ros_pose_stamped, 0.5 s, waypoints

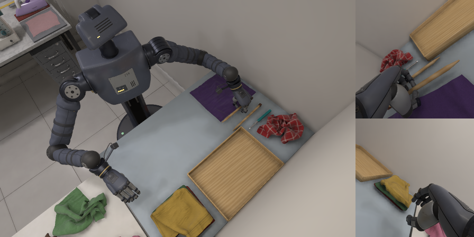R 585 -176 922, 46 20 -86, 79 35 50, 35, tips 16 22 124, 21 72 125, 4 72 125, -12 72 121, -27 75 109. L 447 487 825, 4 1 -100, -98 -22 -4, 1, tips 18 -34 106, 19 -56 108, 6 -44 64, -10 -42 58, -22 -41 52. Base. Camera 844 -22 1835, -45 17 -88, 47 88 -8
right_pose: {position: {x: 0.5849, y: -0.1762, z: 0.9219}, orientation: {x: 0.528, y: 0.809, z: 0.218, w: 0.142}}
right_gripper: {position: 0.0349}
right_thumb: {thumb_x: 0.0156, thumb_y: 0.0219, thumb_z: 0.1242}
right_index: {index_x: 0.0212, index_y: 0.0719, index_z: 0.1254}
right_middle: {middle_x: 0.0039, middle_y: 0.0717, middle_z: 0.1249}
right_ring: {ring_x: -0.0122, ring_y: 0.0722, ring_z: 0.1212}
right_little: {little_x: -0.0274, little_y: 0.0745, little_z: 0.1094}
left_pose: {position: {x: 0.4472, y: 0.4875, z: 0.8249}, orientation: {x: -0.780, y: 0.626, z: -0.012, w: 0.015}}
left_gripper: {position: 0.0010}
left_thumb: {thumb_x: 0.0176, thumb_y: -0.0342, thumb_z: 0.1062}
left_index: {index_x: 0.0187, index_y: -0.0562, index_z: 0.1084}
left_middle: {middle_x: 0.0065, middle_y: -0.0443, middle_z: 0.0643}
left_ring: {ring_x: -0.0101, ring_y: -0.0416, ring_z: 0.0579}
left_little: {little_x: -0.0219, little_y: -0.0410, little_z: 0.0522}
base: {forward: 0.0000, left: 0.0000, turn_left: 0.000}

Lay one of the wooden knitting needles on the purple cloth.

right_pose: {position: {x: 0.5846, y: -0.1763, z: 0.9217}, orientation: {x: 0.528, y: 0.808, z: 0.218, w: 0.142}}
right_gripper: {position: 0.0353}
right_thumb: {thumb_x: 0.0155, thumb_y: 0.0219, thumb_z: 0.1242}
right_index: {index_x: 0.0212, index_y: 0.0721, index_z: 0.1253}
right_middle: {middle_x: 0.0039, middle_y: 0.0717, middle_z: 0.1250}
right_ring: {ring_x: -0.0122, ring_y: 0.0723, ring_z: 0.1212}
right_little: {little_x: -0.0276, little_y: 0.0742, little_z: 0.1096}
left_pose: {position: {x: 0.3897, y: 0.4982, z: 0.8278}, orientation: {x: -0.782, y: 0.623, z: -0.011, w: 0.014}}
left_gripper: {position: 0.0000}
left_thumb: {thumb_x: 0.0181, thumb_y: -0.0387, thumb_z: 0.1044}
left_index: {index_x: 0.0195, index_y: -0.0517, index_z: 0.1063}
left_middle: {middle_x: 0.0065, middle_y: -0.0444, middle_z: 0.0643}
left_ring: {ring_x: -0.0101, ring_y: -0.0415, ring_z: 0.0580}
left_little: {little_x: -0.0216, little_y: -0.0411, little_z: 0.0521}
